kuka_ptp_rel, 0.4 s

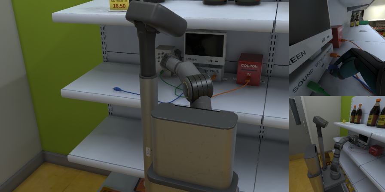R joints -47 12 -10 86 -57 78 155, 526 144 35, 76 2 -65, 1 -100 -1, 5, tips 13 28 104, 13 52 105, 5 38 53. Torso joints 299. Base. Camera -854 -177 593, 83 37 -42, 39 -92 -4

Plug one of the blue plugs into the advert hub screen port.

PTP_REL {A1 0.02, A2 0.22, A3 0.03, A4 -0.64, A5 0.11, A6 0.24, A7 -0.35}
GRIP(0.0)
SET_thumb({thumb_x 1.1, thumb_y 0.5, thumb_z -0.7})
